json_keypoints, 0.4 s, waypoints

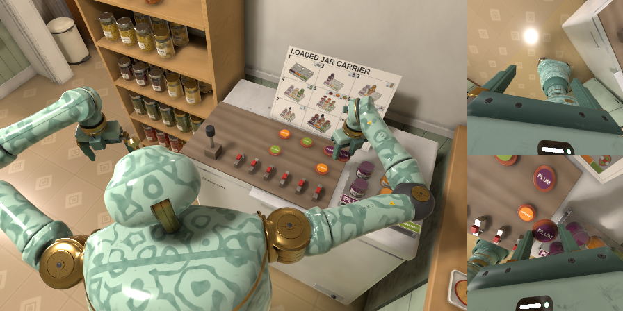R 418 -527 118, 0 1 -100, 18 -98 -1, 50. L 419 218 249, 0 0 -100, 0 -100 0, 110. Base. Camera -171 -121 968, 60 -3 -80, -10 -99 -4
{"right": {"points": [418.3, -527.6, 238.1, 412.0, -492.2, 118.4, 424.7, -561.5, 117.9]}, "left": {"points": [419.5, 218.1, 368.5, 419.5, 153.0, 248.6, 419.4, 283.0, 248.5]}, "base": [0.0, 0.0, 0.000]}

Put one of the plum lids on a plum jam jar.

{"right": {"points": [383.1, -597.7, 256.1, 377.8, -569.2, 136.2, 387.8, -625.9, 136.1]}, "left": {"points": [419.7, 218.2, 368.2, 419.7, 153.2, 248.2, 419.5, 283.2, 248.2]}, "base": [-0.4, -0.1, 0.000]}
